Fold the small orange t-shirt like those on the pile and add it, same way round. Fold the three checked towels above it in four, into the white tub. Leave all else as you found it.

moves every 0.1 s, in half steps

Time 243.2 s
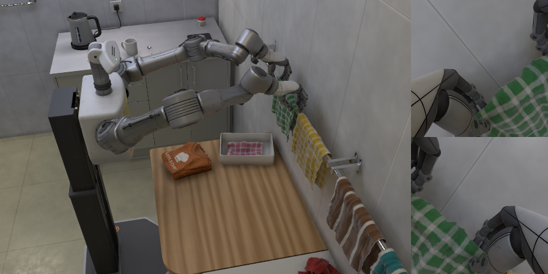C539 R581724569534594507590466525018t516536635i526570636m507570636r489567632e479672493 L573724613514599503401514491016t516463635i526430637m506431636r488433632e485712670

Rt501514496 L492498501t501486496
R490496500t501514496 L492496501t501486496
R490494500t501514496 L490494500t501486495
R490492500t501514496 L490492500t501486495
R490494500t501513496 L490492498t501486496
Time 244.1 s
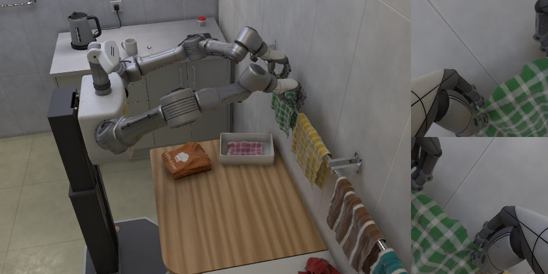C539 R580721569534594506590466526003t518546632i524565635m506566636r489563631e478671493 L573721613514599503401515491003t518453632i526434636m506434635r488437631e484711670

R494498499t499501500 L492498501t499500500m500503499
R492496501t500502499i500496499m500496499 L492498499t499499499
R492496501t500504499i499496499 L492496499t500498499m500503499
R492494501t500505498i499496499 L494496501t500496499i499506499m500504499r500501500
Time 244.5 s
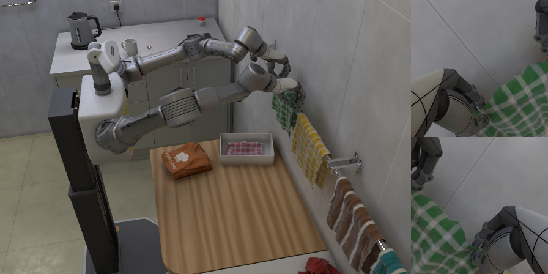C539 R579721568534594506590466526001t518546632i525563635m507565635r489563631e478671493 L572720612514599503401514491003t518454633i525436635m506435635r488437631e484711670

R494494499t500505499 L494496501t500495498
R496494501t500505498m500497499 L496494501t500495498i499505498
R496494501t500505499i500496499 L496494501t500494498i499505498m500502499r500501500
R496492501t500505498m500497499 L495494503498498500500t500495498
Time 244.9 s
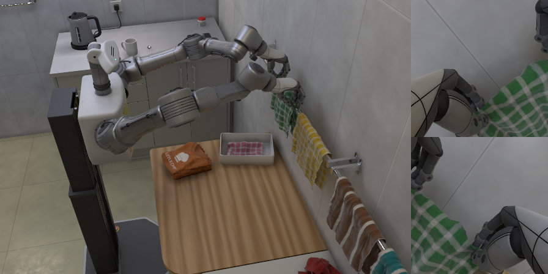C539 R579720568533594506591466526000t518547632i524563635m507564635r489563631e477670493 L572720612514599503401514491000t518454632i525438635m506438635r488438631e484710669

R494492501t500505498 L495494503t500495499
R494492501t500505498m500496499 L495492503t500495499r500501500
Rt500505498 Lt500495499
Rt500506498 Lt500495498
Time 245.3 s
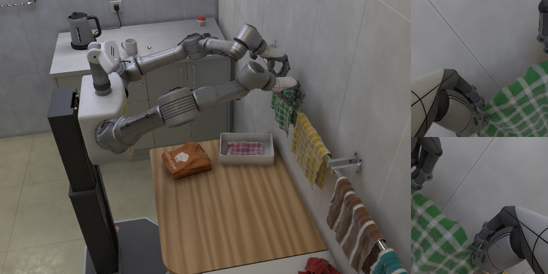C539 R578719568533594506591466526000t518546632i525562635m507563635r489563631e477670493 L572719612514599502401514490000t518454633i525438635m506438634r488439631e484710669

Rt500506498 Lt500494498i499505499m500502500r500501500
Rt500506498 Lt500494498
Rt500506498 Lt500494498
Rt500506498i499496499 Lt500493497i499506498m500503499r500501500
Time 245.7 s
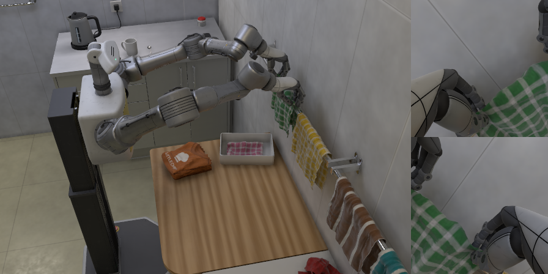C539 R578719568533594506591466526000t518546632i525562635m507563635r489563631e477670493 L572719612514599502401514490000t518454633i525438635m506438635r488440631e484710669

R496496501t500509497i499494498 L495496503t501490496i499507497m500504498
R496486501t501517493i498489496m499494497r500498500 L493488503500500498500t502482492i498512495m500506497r500503499
R495476503500500502500t502522490i498487494m499492496r500498499 L494478501501500496500t502478490i498514494m500507497
R493464503t502522490i498486495r500498499e494482519 L492466501501502492500t502478490r500503499
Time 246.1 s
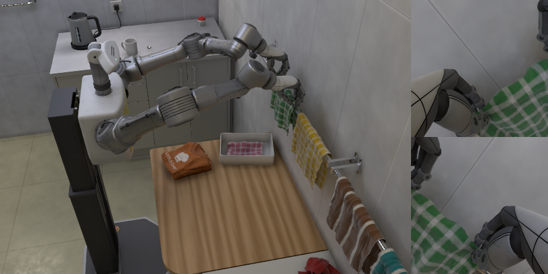C539 R578717568533594506591467526000t518547632i524562635m506562635r489561630e476669493 L572717612515599503402515490000t518454633i524439635m506440634r488443630e484709669

R493454503500500502500t502521490r500498499 L489456502502502490500t502477489
R491444502499500504500t502521490r500499500 L484446501502500488500t502477489
R487440502t502521490i498485494m500492497 L480442500503500486500t502477489r500501500
R486440499499500504500t502522490 L478442498503500486500t502477489i498515494e491474504
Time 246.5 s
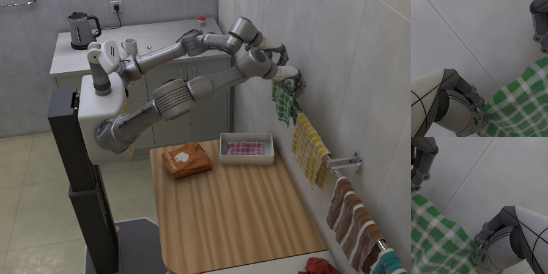C539 R577707568531595506591469526000t518548632i525562635m506562635r489560630e473664495 L570707612523597504403523491000t518453633i525438635m506440634r488445630e483705670

R484442499t502522490 L476444498502500488500t502477489e489470504
R478440500t502522490 L472444497502500490500t502477489r500501500e490472500
R470442497498502498500t502522489m500491496 L466444496501500494500t502477489
R458442494499502496500t502522489e475482493 L458442496501500494500t502478489
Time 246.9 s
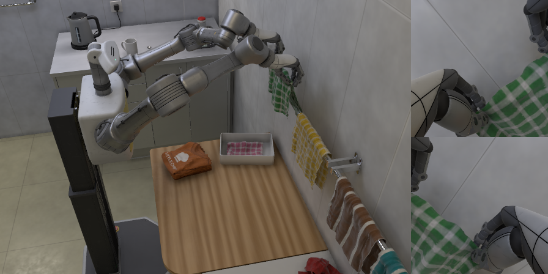C539 R573695567530595506592470526000t518548633i525562635m506562635r489559630e469661496 L565695611530595505405530492000t518453633i526439635m506440634r488446630e480698671

R450448493501500494500t502522489e470482486 L452448495t502478489r500501500
R448460493501500494500t502522490i497485494 L448460495501500496500t502478489
R447478492t502522490 L448478493501500496500t502478489
R445498490t502522490 L445496490t502478489
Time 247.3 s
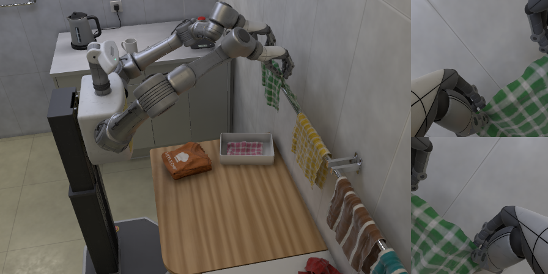C539 R563687565534594506591466525000t518548633i525562635m507561635r489559630e462658491 L555687609533594506406534492000t518453632i526439635m506440634r488447630e478694672

R441512487t502522489 L441512487t502478489
R442522485t502522489e486520455 L440522485t502478489
R444526486t502522489e492526456 L444528484t502478489
R455532488t502522489e494524464 L458532486t502478489e495502515
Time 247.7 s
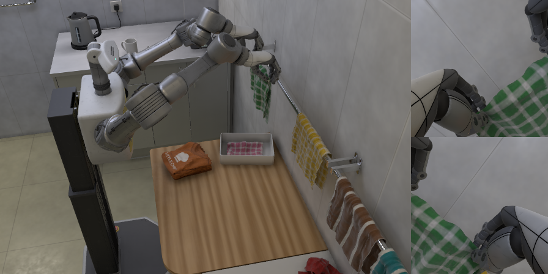C539 R553690562534594506591466525000t518548633i525563635m507561635r489559630e457662481 L545690607534594506407535492000t518453632i526439635m506440634r488447630e478696676

R469536490t502522489e496518475 L472536489t502478489r500499500e491494517
R481542492t502522489e501516482 L479542492t502478489e496502513
R485548493t502522489e503518482 L483548493t502478489
R487554492t502522489e505522483 L487554494t502478489r500501500
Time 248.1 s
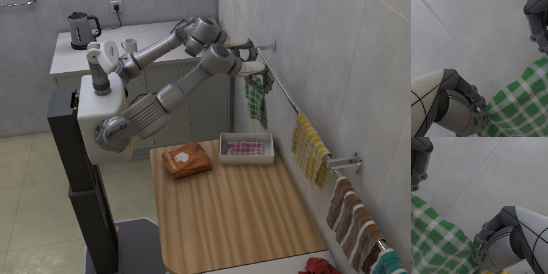C539 R547700560534594506591466525000t518548633i525563635m507561635r489559630e456666476 L539700604534594506406534492000t518453632i526439635m506440634r488446630e477696678

R487558492t502522489e508524481 L487558492t502478489
R489560492t502522489e511524484 L487562492t502478489
R489562492t502522489e511524484 L489562492t502478489
R489564492t502522489e513526484 L489564492t502478489r500499500
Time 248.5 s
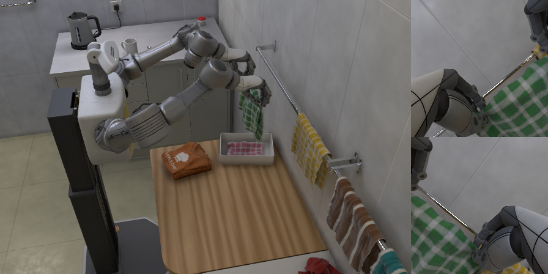C539 R546713557533594506591466525000t518548633i525563635m507561635r489559630e457671471 L537713602534594506406534492000t518453632i526439635m506440634r488447630e479703680

R489566492t502522489e513526486 L489566492t502478489
R489564492t502522489e513526486 L489566492t502478489
R487562492t502522489e515526486 L489562492t502478489r500501500
R487560492t502522489e514526488 L487558492500500502500t502478489
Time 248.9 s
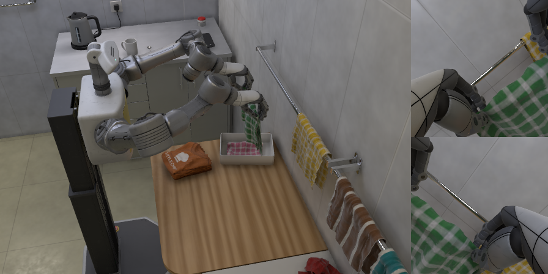C539 R544726555533594506591466525000t518548633i525563635m507561635r489559630e459677468 L536727599534594506406534492000t518453632i526439635m506440634r488446630e481711680

R485558491500500502500t502522489e512524490 L485558491499500504500t502478489
R485556491499500504500t502522489e510522492 L483558491499500504500t502478489r500499500
R483556491499500506500t502522489e510520492 L483556491499500504500t502478489
R484556489499500506500t502522489e512520492 L483556491499500506500t502478489
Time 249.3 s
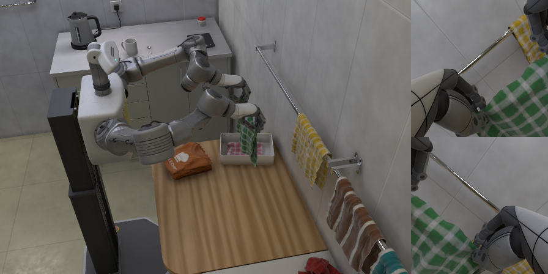C539 R541739553531595506591469525000t518548633i525563635m507561635r489559630e461681465 L533739597531595506405532492000t518453632i526439635m506440634r488446630e483718679

R484556489499500506500t502522489 L486556489499500506500t502478489r500501500
R484556489t502522489e514534488 L484556489t502478489
R483556491499500504500t502522489e515538486 L483556491499500504500t502478489
R483556491499498506500t502522489e512532490 L481554490499500506500t502478489r500499500
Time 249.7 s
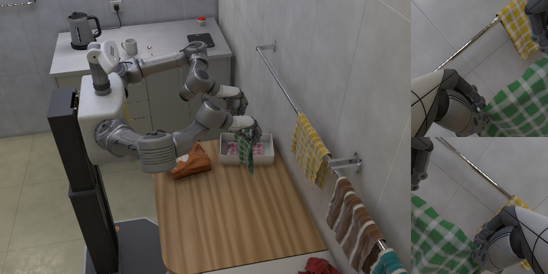C539 R538751550528596505592472525000t518548633i525563635m507561635r489559630e463688463 L530751595528596505405528491000t518453632i526439635m506440634r488447630e484725678

R481554490499498506500t502522489e511524494 L481556490499500506500t502478489
R479554490499500504500t502522489e509522494 L481556490499500504500t502478489
R479554490499500504500t502522489 L481554490499500504500t502478489r500501500
R481556490499500506500t502522489 L479554490499500506500t502478489
